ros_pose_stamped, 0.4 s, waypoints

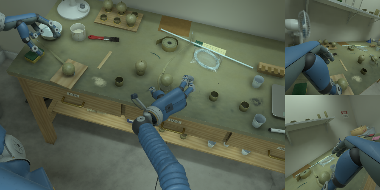R 793 329 145, 48 74 -48, 88 -37 31, 144, tips 26 -10 198, 41 160 200, 11 159 199, -18 65 106. L 367 811 197, 41 -53 -74, -84 -54 -7, 110, tips 26 -7 198, 42 -142 200, 11 -143 200, -18 -64 106. Camera 180 -322 1246, 34 48 -80, 86 -50 7
right_pose: {position: {x: 0.7934, y: 0.3291, z: 0.1453}, orientation: {x: -0.670, y: -0.540, z: -0.484, w: 0.160}}
right_gripper: {position: 0.1440}
right_thumb: {thumb_x: 0.0264, thumb_y: -0.0102, thumb_z: 0.1977}
right_index: {index_x: 0.0414, index_y: 0.1599, index_z: 0.2000}
right_middle: {middle_x: 0.0108, middle_y: 0.1594, middle_z: 0.1992}
right_ring: {ring_x: -0.0183, ring_y: 0.0650, ring_z: 0.1061}
left_pose: {position: {x: 0.3668, y: 0.8111, z: 0.1966}, orientation: {x: 0.814, y: -0.456, z: 0.332, w: 0.142}}
left_gripper: {position: 0.1099}
left_thumb: {thumb_x: 0.0265, thumb_y: -0.0066, thumb_z: 0.1979}
left_index: {index_x: 0.0419, index_y: -0.1421, index_z: 0.1999}
left_middle: {middle_x: 0.0111, middle_y: -0.1426, middle_z: 0.1999}
left_ring: {ring_x: -0.0184, ring_y: -0.0644, ring_z: 0.1061}

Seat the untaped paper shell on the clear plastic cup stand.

right_pose: {position: {x: 0.7804, y: 0.3085, z: 0.1741}, orientation: {x: -0.670, y: -0.543, z: -0.480, w: 0.161}}
right_gripper: {position: 0.1432}
right_thumb: {thumb_x: 0.0262, thumb_y: -0.0100, thumb_z: 0.1974}
right_index: {index_x: 0.0415, index_y: 0.1584, index_z: 0.1993}
right_middle: {middle_x: 0.0107, middle_y: 0.1596, middle_z: 0.1991}
right_ring: {ring_x: -0.0185, ring_y: 0.0652, ring_z: 0.1054}
left_pose: {position: {x: 0.3674, y: 0.8113, z: 0.1962}, orientation: {x: 0.814, y: -0.455, z: 0.331, w: 0.141}}
left_gripper: {position: 0.1101}
left_thumb: {thumb_x: 0.0268, thumb_y: -0.0069, thumb_z: 0.1979}
left_index: {index_x: 0.0419, index_y: -0.1423, index_z: 0.1999}
left_middle: {middle_x: 0.0111, middle_y: -0.1429, middle_z: 0.1999}
left_ring: {ring_x: -0.0184, ring_y: -0.0645, ring_z: 0.1061}
